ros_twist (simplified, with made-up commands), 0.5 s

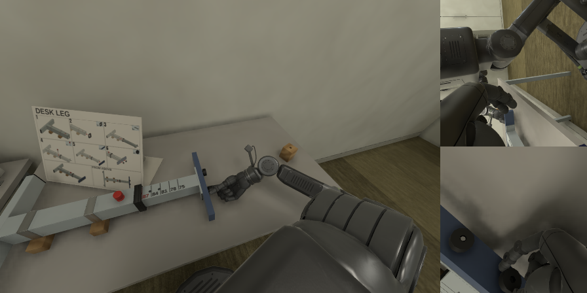R 329 -221 59, 32 95 2, 13 -3 -99, 3, tips 0 34 125, 30 61 126, 7 44 70, -10 42 62, -22 41 57. L 215 391 174, 49 -57 -66, 77 64 1, 81, tips 15 2 124, 23 -94 125, 6 -95 125, -10 -41 66, -22 -40 59. Base. Head -37 42. Camera 77 -50 579, 56 -45 -70, -61 -79 3

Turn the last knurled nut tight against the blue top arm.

right_twist: {linear: {x: 0.000, y: 0.000, z: 0.000}, angular: {x: 0.00, y: 0.00, z: 0.00}}
right_gripper: {position: 0.000}
right_thumb: {thumb_x: 0.012, thumb_y: -0.004, thumb_z: -0.003}
right_index: {index_x: -0.010, index_y: 0.003, index_z: -0.002}
right_middle: {middle_x: 0.000, middle_y: 0.000, middle_z: 0.000}
right_ring: {ring_x: 0.000, ring_y: 0.000, ring_z: 0.000}
right_little: {little_x: 0.000, little_y: 0.000, little_z: 0.000}
left_twist: {linear: {x: 0.000, y: 0.000, z: 0.000}, angular: {x: 0.00, y: 0.00, z: 0.00}}
left_gripper: {position: 0.082}
left_thumb: {thumb_x: 0.000, thumb_y: 0.000, thumb_z: 0.000}
left_index: {index_x: 0.000, index_y: 0.000, index_z: 0.000}
left_middle: {middle_x: 0.000, middle_y: 0.000, middle_z: 0.000}
left_ring: {ring_x: 0.000, ring_y: 0.000, ring_z: 0.000}
left_little: {little_x: 0.000, little_y: 0.000, little_z: 0.000}
cmd_vel: {linear: {x: 0.000, y: 0.000}, angular: {z: 0.000}}
head: {pan: 0.00, tilt: 0.00}
